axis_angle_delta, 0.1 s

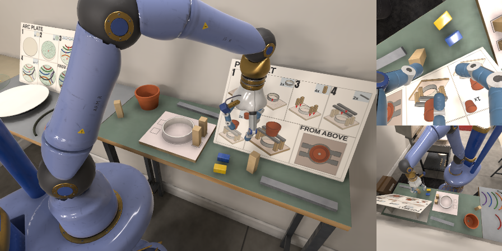R 520 -20 147, 0 0 -100, 41 91 0, 52, tips 0 -34 146, 29 17 146, -29 17 147. Base. Camera 131 -397 606, 36 67 -65, 87 -49 -3

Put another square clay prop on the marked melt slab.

position: 1.0 -3.8 -1.7; rotation: 0.00 -0.02 -1.00 3.5; gripper: 5.2; thumb: 0.0 0.0 0.0; index: 0.0 0.0 0.0; middle: 0.0 0.0 0.0
